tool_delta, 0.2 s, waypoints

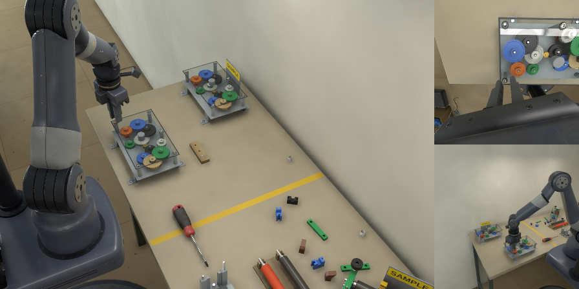R -317 984 1139, 0 100 -1, 70 0 -72, 18. Base. Camera 1907, 0 70 72, 100 1 0

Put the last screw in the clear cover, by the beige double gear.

R516532485500500470500 B500500500
